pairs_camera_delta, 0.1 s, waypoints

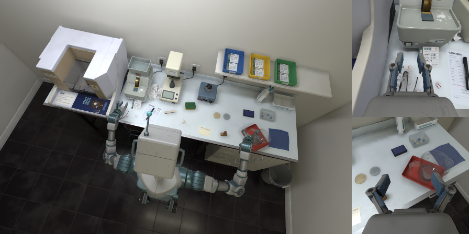R 583 125 1378, 49 -35 80, 79 57 -24, 96. L -444 -115 1539, 17 -59 79, 97 23 -4, 35. Base. Camera 1496, 5 -39 -92

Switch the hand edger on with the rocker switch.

R: position x=+0 y=+0 z=+0 rotation rx=-0.3 ry=+0.0 rz=+0.0 | L: position x=-3 y=+4 z=-44 rotation rx=-0.3 ry=-0.3 rz=-0.2 grip=+50 | base forward=+0 left=+0 turn_left=+0.0
